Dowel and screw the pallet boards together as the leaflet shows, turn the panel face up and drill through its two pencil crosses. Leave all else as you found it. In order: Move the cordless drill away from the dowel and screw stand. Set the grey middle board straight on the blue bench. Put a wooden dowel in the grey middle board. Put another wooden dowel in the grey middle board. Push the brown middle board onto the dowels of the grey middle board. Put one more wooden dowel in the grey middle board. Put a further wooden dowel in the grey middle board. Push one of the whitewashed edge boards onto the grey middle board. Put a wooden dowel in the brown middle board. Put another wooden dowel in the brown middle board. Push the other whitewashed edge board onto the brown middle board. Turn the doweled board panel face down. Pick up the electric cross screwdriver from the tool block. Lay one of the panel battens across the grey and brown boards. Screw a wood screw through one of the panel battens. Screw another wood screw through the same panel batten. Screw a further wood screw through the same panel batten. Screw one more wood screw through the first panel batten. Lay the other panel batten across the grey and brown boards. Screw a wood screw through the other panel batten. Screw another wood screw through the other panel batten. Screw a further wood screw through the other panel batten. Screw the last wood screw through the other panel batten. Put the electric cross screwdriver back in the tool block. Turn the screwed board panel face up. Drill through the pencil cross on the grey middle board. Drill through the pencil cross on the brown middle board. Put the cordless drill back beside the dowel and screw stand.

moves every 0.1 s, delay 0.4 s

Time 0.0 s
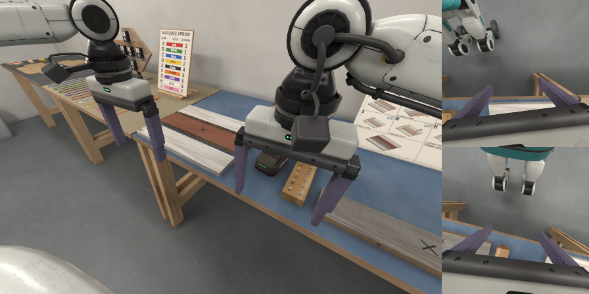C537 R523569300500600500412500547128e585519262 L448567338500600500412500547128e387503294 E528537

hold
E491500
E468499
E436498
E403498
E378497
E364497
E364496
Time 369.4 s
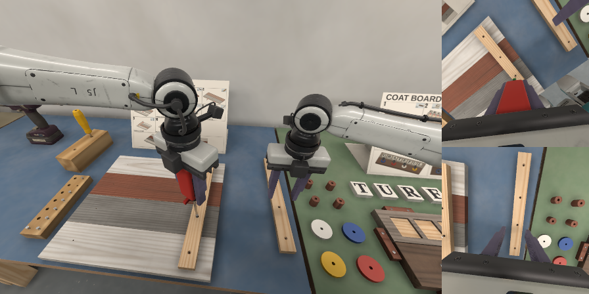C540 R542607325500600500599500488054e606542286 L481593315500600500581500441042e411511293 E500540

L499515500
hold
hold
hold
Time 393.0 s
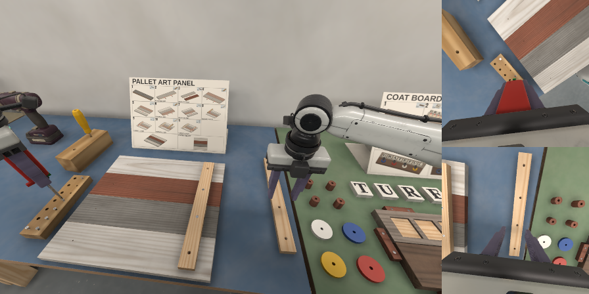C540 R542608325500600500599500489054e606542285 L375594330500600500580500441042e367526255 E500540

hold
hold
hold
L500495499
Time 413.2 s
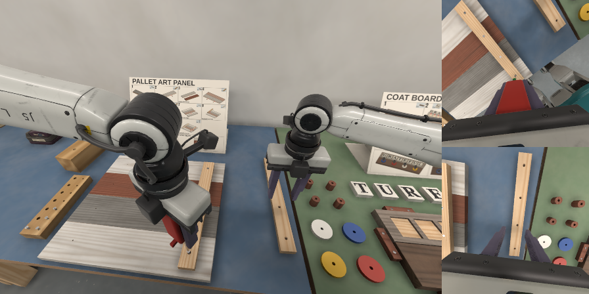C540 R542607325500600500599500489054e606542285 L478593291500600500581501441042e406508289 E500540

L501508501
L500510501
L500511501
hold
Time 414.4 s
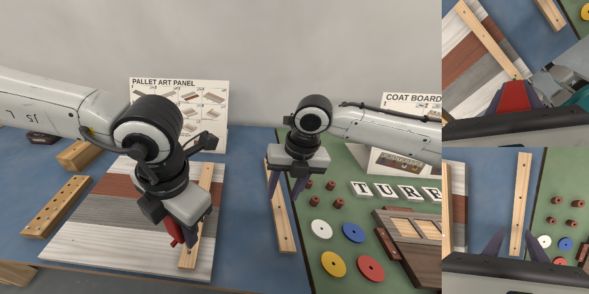C540 R542607325500600501599500489054e606542285 L478593292499600500581501442042e406508289 E500540

hold
hold
L500512501
hold
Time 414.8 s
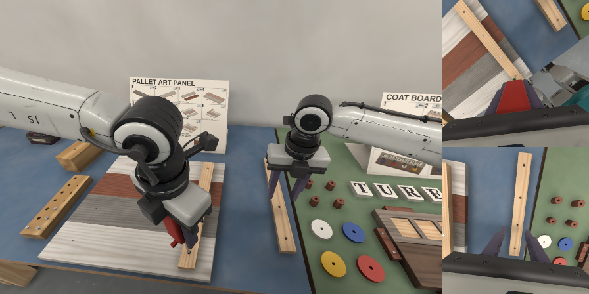C540 R542607325500600501599500489054e606542285 L478594292499600500581501442042e406508290 E500540

L500512501
hold
L500512501
hold
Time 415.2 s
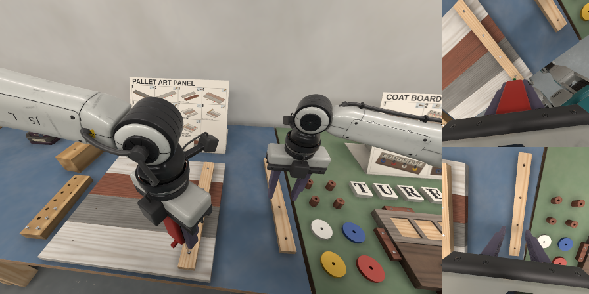C540 R542607325500600501599500489054e606542286 L478594292499600500581501442042e406509290 E500540

L500512501
hold
L500512501
hold
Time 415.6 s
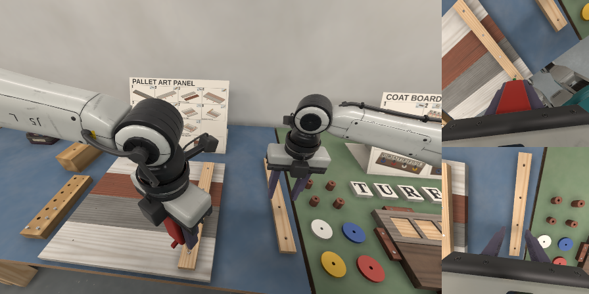C540 R542607325500600501599500489054e606542285 L478594292499600500581501442042e406509290 E500540

L500512501
hold
L500512501
hold
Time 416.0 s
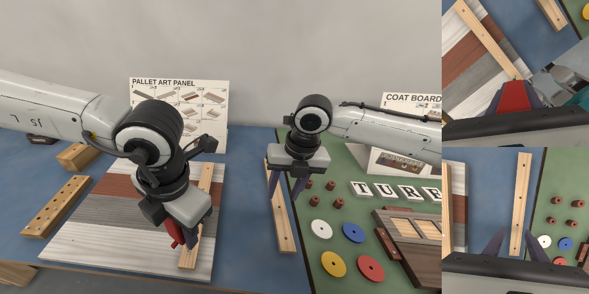C540 R542607325500600501599500489054e606542285 L478595292499600500582501442042e406509290 E500540

L500512501
hold
L500512501
hold
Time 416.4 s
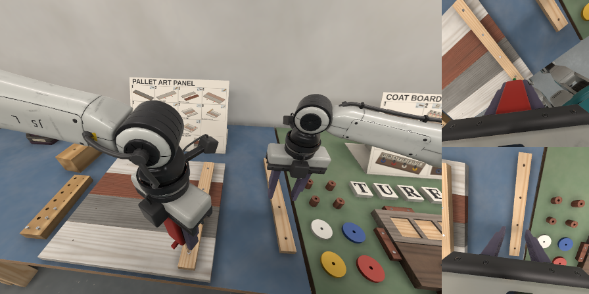C540 R542607325500600501599500489054e606542285 L478595292499600500582501442042e406509290 E500540

L500513501
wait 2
R502501494500498500540 L500506501
R504501488499497500540 L500501501
R503500491499498500540 L500499501
R501500497500499500540
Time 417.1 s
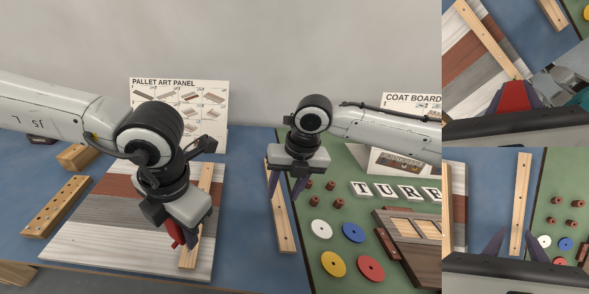C540 R542607325500600501599500489054e606542286 L478595292499600500582501443042e406509290 E500540

R500501500500500500540 L501500501
R500501500
hold
hold
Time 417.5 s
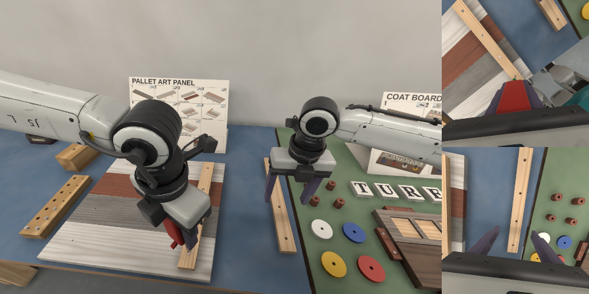C540 R543607321500600500600500492088e608542283 L478595291500600500581500442042e405509289 E500540

hold
R501511516500499500460
R503522532500499500460
R503526534500499500460
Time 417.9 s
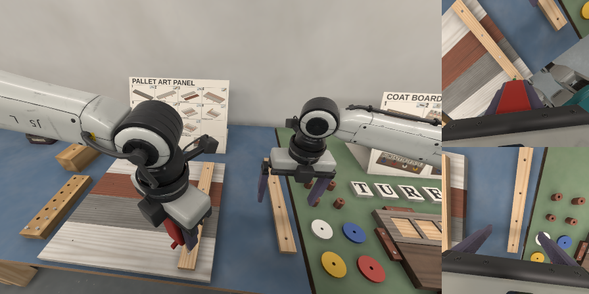C540 R543607321500600500600500492128e608542283 L478595291500600500581500441042e406509289 E500540

R503525528500499500460
R503522520501500500466
R501520511
R500517505
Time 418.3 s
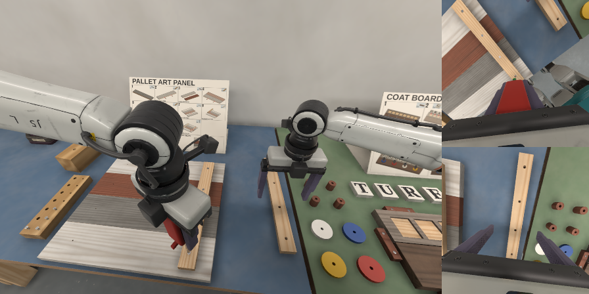C540 R544613330500600499600500493109e605544285 L478595291500600500581500441042e406509289 E500540

R501514502
R500508500
R500503500
hold
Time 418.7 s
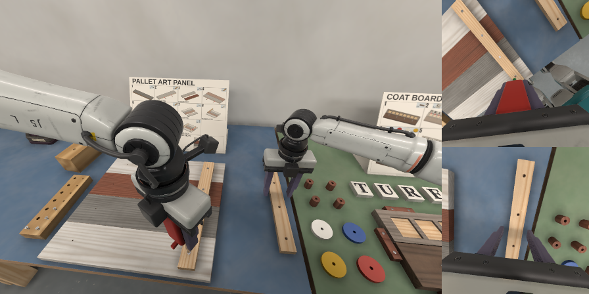C540 R545623337500600500600500493064e601548288 L478595291500600500581500441042e406509289 E500540

R500500500500500500460
R500500500500500500460
R500500500500500500460
R500500500500500500460
R500500500500500500490
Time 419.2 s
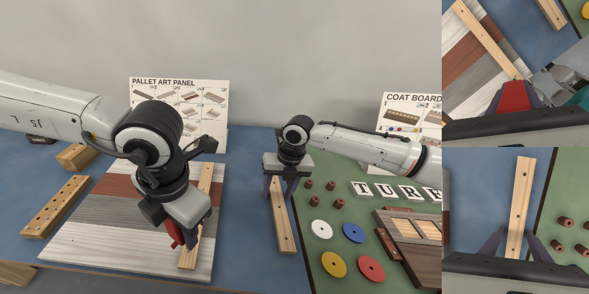C540 R545626338500600500600500493064e601550288 L478595291500600500581500441042e406509289 E500540

R500500500500500500490
R500500500500500500490
hold
hold
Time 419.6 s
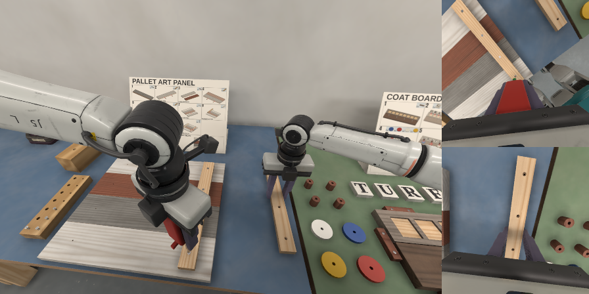C540 R545626337500600500600500493039e601550288 L478595291500600500581500441042e406509289 E500540

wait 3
R500488500e501491501 L493490504501499499500
R498477499 L483482508501497499500
R489474496 L470482513501494501500
R480478493500501500500 L462486515500492501500
R469481490500502500500 L457487518500491500500
R461483487500502500500 L456487518500491500500
R457485486500503500500 L457488517500492501500e474504475
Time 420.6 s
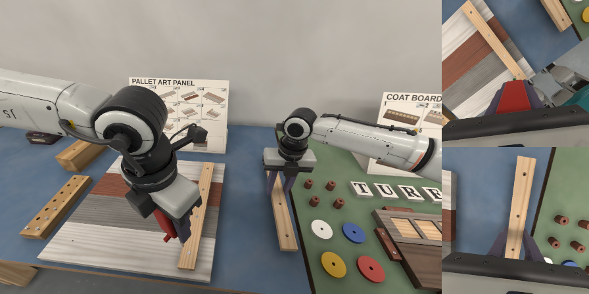C540 R544620337500600500600500493039e601547288 L473590294501600501583500444042e401508287 E500540

R457487485500503500500 L458488518500492501500e478503476
R456489485500503500500 L458487518500492501500e480505478
R455490485499503501500 L457488518500491501500e483506480
R455493484499504501500 L457488518500491501500e485506481
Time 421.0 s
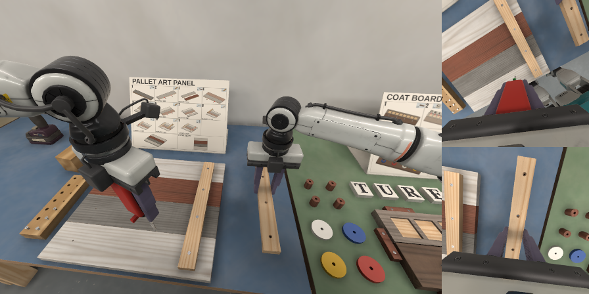C540 R529611332500600501600500490039e595545292 L455585302501600501589499455042e386511276 E500540

R456496484500504501500 L457487518500492501500e488506484
R456496484500504500500 L458487518501492501500e490505486
R458496486500503500500 L461488517501492501500e493504489
R474498491 L476493511500495501500e497501495
